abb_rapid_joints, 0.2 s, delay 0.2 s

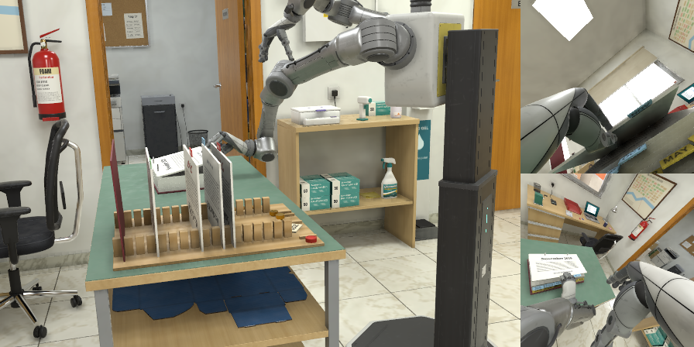R joints 102 32 -61 96 -111 99 -98, 557 75 1283, 0 0 -100, 100 0 0, 104, tips 9 -10 133, 25 112 135, 7 113 135, -11 113 131. L joints 78 7 -129 45 -149 103 -44, 769 239 950, 55 72 -44, -27 -35 -90, 0, tips 16 -38 135, 18 -58 135, 7 -48 68, -11 -46 60. Torso joints 831. Base. Camera -584 1764 1333, 57 -79 -23, -81 -58 -3
T_ROB_R: MoveAbsJ [101.6,31.7,-61.3,96.2,-110.9,99.2,-98.1], vmax, fine, tool0;
T_ROB_R: g_MoveTo 103.7;
T_ROB_R: Set_thumb [8.8,-10.0,133.1];
T_ROB_R: Set_index [24.9,112.2,134.9];
T_ROB_R: Set_middle [6.5,112.7,135.3];
T_ROB_R: Set_ring [-11.4,113.1,131.3];
T_ROB_L: MoveAbsJ [78.3,7.2,-128.8,45.3,-149.2,102.5,-43.9], vmax, fine, tool0;
T_ROB_L: g_MoveTo 0.0;
T_ROB_L: Set_thumb [16.5,-38.5,135.1];
T_ROB_L: Set_index [18.0,-58.1,135.0];
T_ROB_L: Set_middle [7.0,-48.4,68.0];
T_ROB_L: Set_ring [-11.0,-46.3,59.9];
Set_torso [830.5];
Set_base [0.0,0.0,0.0];

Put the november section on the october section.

T_ROB_L: MoveAbsJ [79.7,9.6,-126.2,49.2,-146.5,99.0,-43.8], vmax, fine, tool0;
T_ROB_L: g_MoveTo 5.6;
T_ROB_L: Set_thumb [16.5,-35.4,134.0];
T_ROB_L: Set_index [16.8,-64.7,134.8];
T_ROB_L: Set_middle [7.0,-49.0,72.6];
T_ROB_L: Set_ring [-11.0,-43.8,66.0];
